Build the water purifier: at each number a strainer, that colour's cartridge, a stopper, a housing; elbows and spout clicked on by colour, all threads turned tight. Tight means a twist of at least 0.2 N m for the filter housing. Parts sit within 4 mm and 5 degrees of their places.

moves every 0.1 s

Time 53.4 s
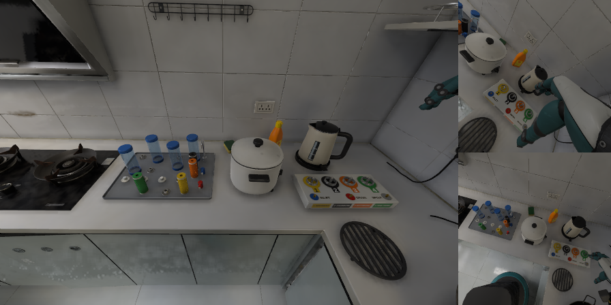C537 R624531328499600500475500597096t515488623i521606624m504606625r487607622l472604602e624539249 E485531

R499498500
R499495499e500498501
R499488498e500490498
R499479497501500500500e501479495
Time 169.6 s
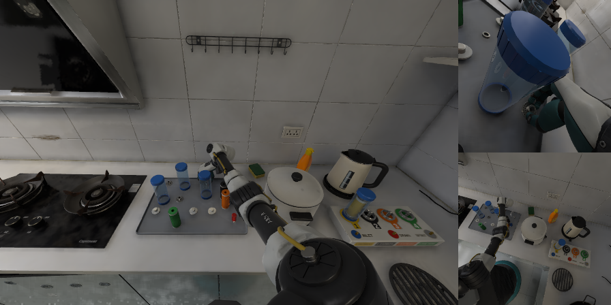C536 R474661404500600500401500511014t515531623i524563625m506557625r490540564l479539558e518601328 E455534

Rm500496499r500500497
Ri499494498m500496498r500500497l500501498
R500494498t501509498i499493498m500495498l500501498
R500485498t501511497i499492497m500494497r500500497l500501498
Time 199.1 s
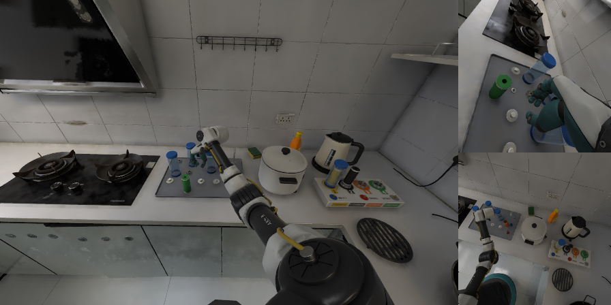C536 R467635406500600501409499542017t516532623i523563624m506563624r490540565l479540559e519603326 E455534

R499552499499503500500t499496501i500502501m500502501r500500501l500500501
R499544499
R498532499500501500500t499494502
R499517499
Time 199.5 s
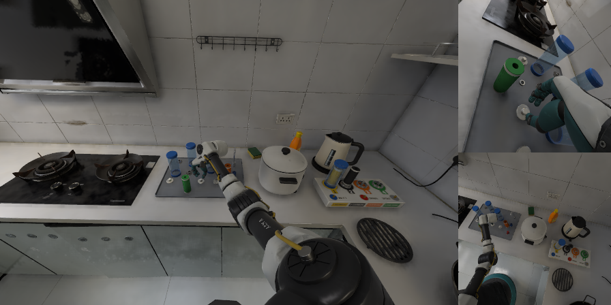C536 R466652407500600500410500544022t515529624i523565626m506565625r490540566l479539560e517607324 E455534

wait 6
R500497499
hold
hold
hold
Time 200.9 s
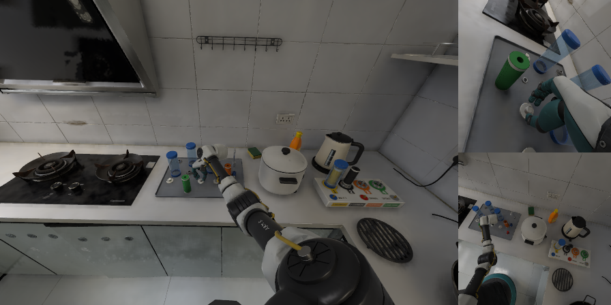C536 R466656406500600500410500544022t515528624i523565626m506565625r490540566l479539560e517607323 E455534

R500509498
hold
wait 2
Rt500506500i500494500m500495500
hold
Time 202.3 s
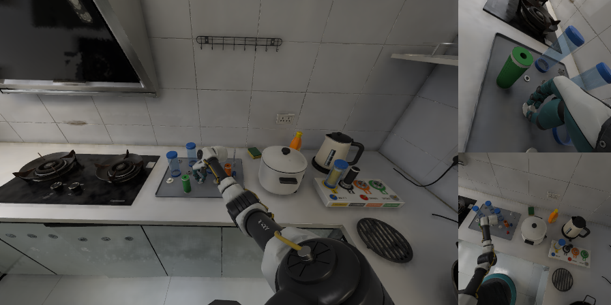C536 R466658406500600500410500544008t515535624i524557626m506558625r490540565l478540558e516607323 E455534

R500498498i498490496m499492496r500500497
Rm500493497r500500497l501501498
R500496498t502516495l501500498
R500493499r500500497l500500498
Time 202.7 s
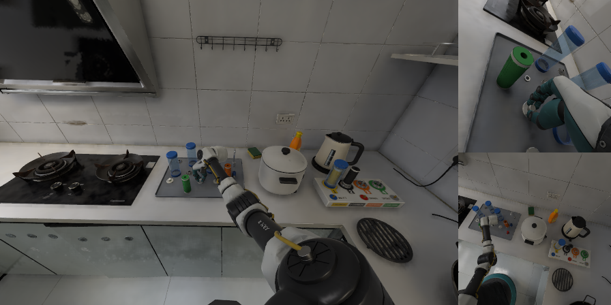C536 R466658406500600500410500544007t515535624i524557626m506558625r490540561l479540556e516608323 E455534

R500488499
R500484499r500501497l500500498
R500479498
R500472498r500501498l500501498
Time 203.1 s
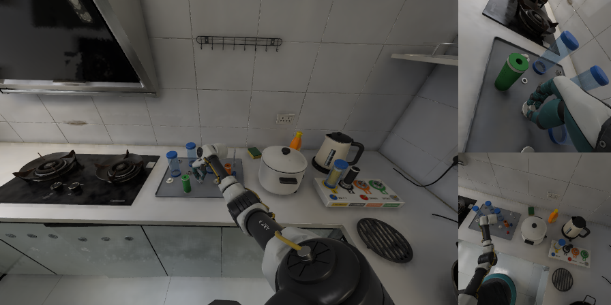C536 R466653406500600500410500544007t514535624i524557625m506558625r490540558l479540553e517607323 E455534

R500461498
R500449499
R501442498r500501499l500501498
R500438498
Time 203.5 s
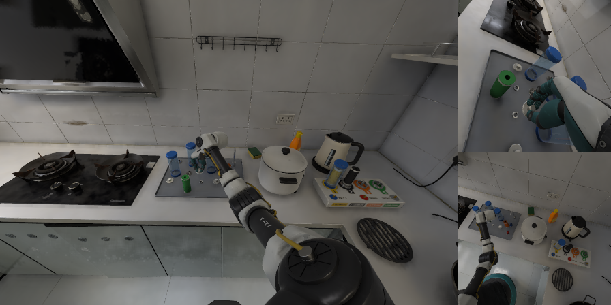C536 R466637406500600500410500544007t514535624i524557625m506558625r490541557l478541552e518605325 E455534

R500439498
R500438499r499501499
R500438499
R500439498
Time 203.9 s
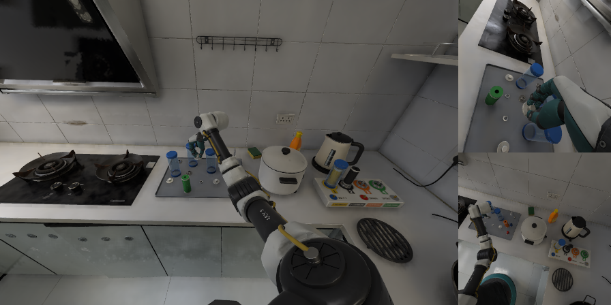C536 R466614406500600500410500544007t514535624i524557625m506558625r490542556l478542551e516597330 E455534

R500443498
R500450498
R500464498
R500480498
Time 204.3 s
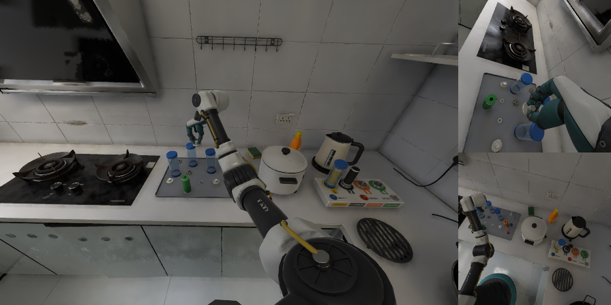C536 R466595406500600500410500544007t514535624i524557625m506558625r490542556l478542551e512587334 E455534

hold
hold
hold
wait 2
R500499498
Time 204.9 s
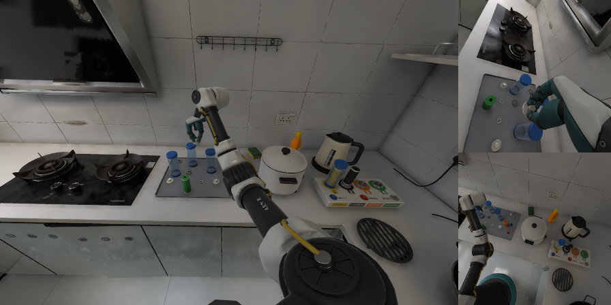C536 R466594406500600500410500544007t514535624i524557625m506558625r490542556l478542551e512587334 E455534

hold
hold
R500498498
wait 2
B500499497
Rt503517494r500501500 B500496490
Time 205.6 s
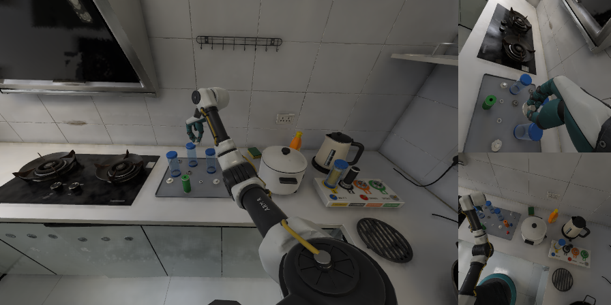C536 R466594406500600500410500544007t514535624i524557625m506558625r490542556l478542551e512587334 E455534

B501491478
B501487466
B501482454
B500479445
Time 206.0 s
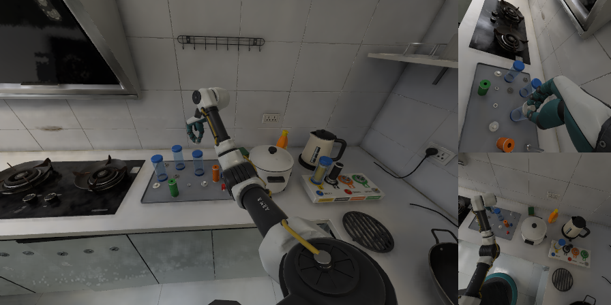C536 R467594407500600500410500544007t514535624i524557625m506558625r490543556l478542551e513587334 E455534

B500475437
B500473430
B500471424
B500470421
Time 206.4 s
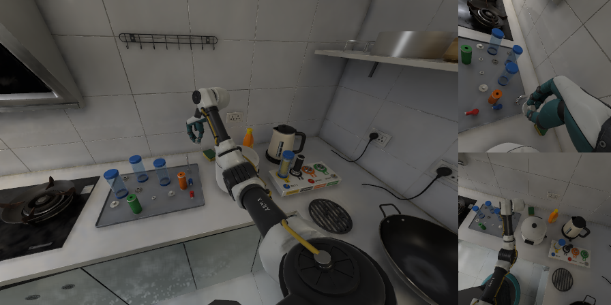C536 R467594406500600500410500544007t514535624i524557625m506558625r490543556l478542551e512587334 E455534

B500469419
B500469419
B500470422
B501471426
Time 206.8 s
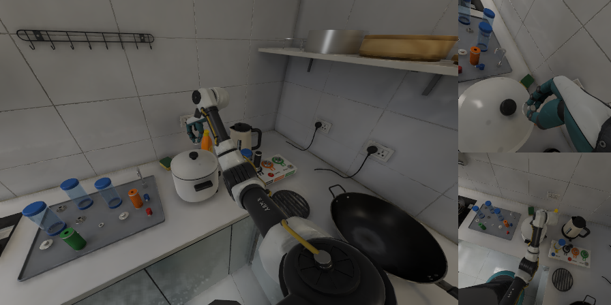C536 R467594406500600500410500544007t514535624i524557625m506558625r490543556l478542551e516587334 E455534

B501474432
B500477439
B500480447
B501483457
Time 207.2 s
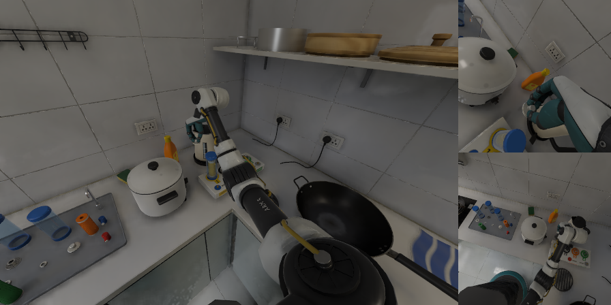C536 R466594406500600500410500544007t514535624i524557625m506558625r490543556l478542551e512587333 E455534

B501488469
B500493481
hold
hold
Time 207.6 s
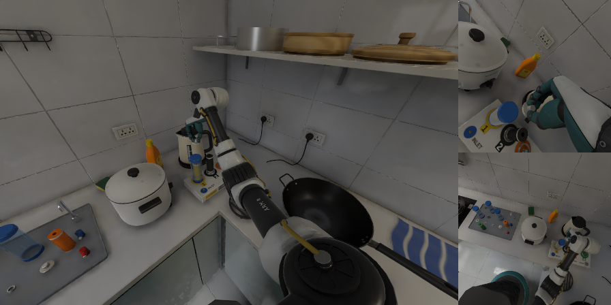C536 R466594406500600500410500544007t514535624i524557625m506558625r490543556l478542551e511587333 E455534

hold
hold
hold
Rt504517494i497489496
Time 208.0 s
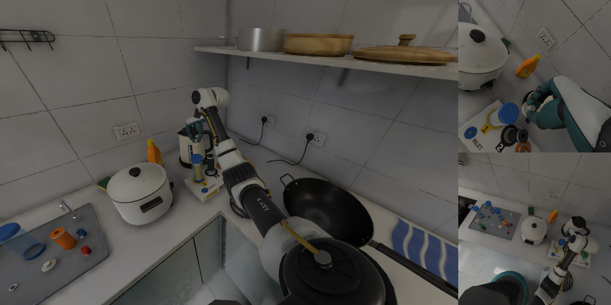C536 R466594406500600500410500544007t514535624i524557625m506558625r490543556l478542551e512587334 E455534

hold
hold
R500499498
R505506502500501500500
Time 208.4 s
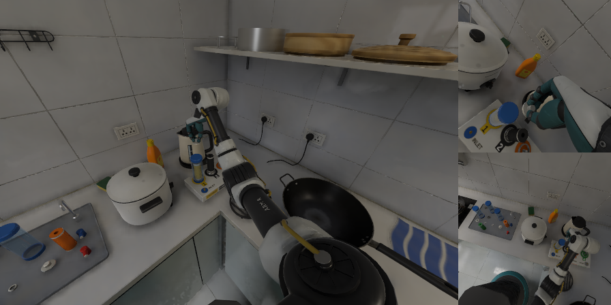C536 R466594406500600500410500544007t515535624i523557626m506558625r490543556l478542551e512587334 E455534

R510515506500502500500
R517525510500504500500
R520532513500504500500
R523536515500505500500
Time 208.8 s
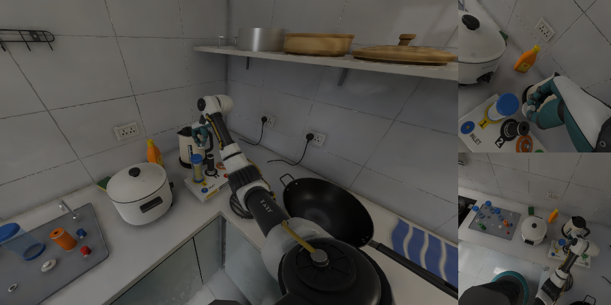C536 R472603410500600500412500548007t515535624i523557626m506558625r490543556l478542551e517590334 E455534

R522535515501505500500
R518528512501504500500
R513521508500503500500
R507510503
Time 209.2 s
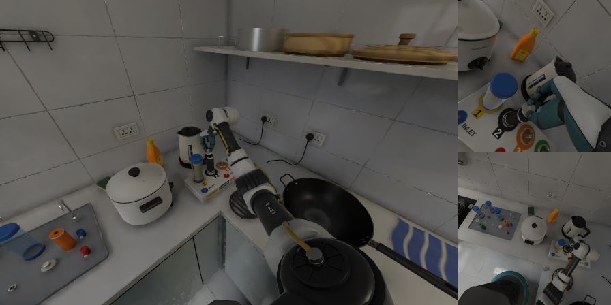C536 R479615415500600500415500552007t515535624i523557626m506558625r490543556l478542551e522593333 E455534

hold
R500498498501500500500
hold
hold
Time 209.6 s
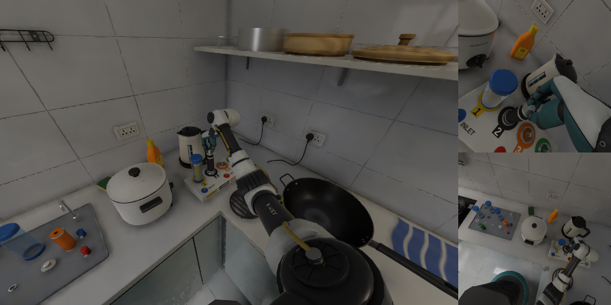C536 R479616416500600500415500553007t515535624i523557626m506558625r490543556l478542551e523594333 E455534

R501501498
R501503497
R501505497
R501505497t502517494
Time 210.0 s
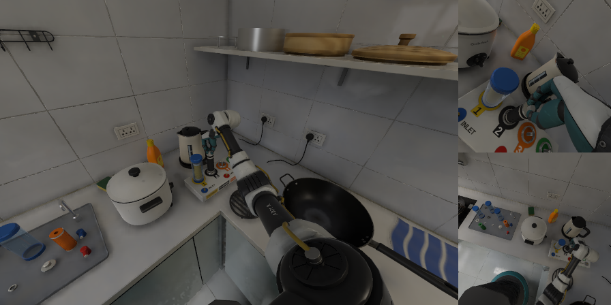C536 R480618416500600500415500553007t515535624i523557626m506558625r490543556l478542551e524594332 E455534

R500505498
R500504498
R500502498
hold
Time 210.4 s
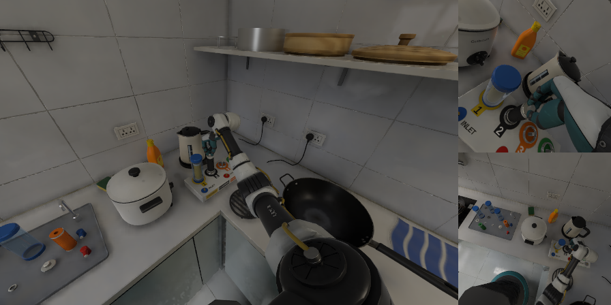C536 R480620415500600500415500553007t515535624i523557626m506558625r490543556l478542551e524595332 E455534

hold
Rt501509497i499494498m500497498
R500498499t501500500i500499500m500499500
R500497499t500498500i500502500m500502500
R500494498t500496500i500505500m500504500
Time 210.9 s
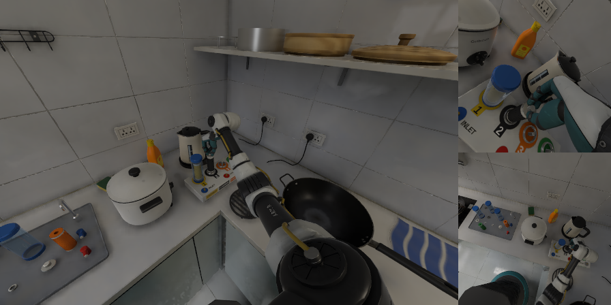C536 R480620416500600500415500553011t515533625i524558626m506559625r490543556l478542551e524595332 E455534

R500485498t500490500i500512500m500511500r500499502l500499501
R500472498t500483500i500521499m500520500r500500504l501498505
R500458498t501487500i500515499m500514500r500498506l500499504
R500450498i500508500m500507500r500499503l501498504
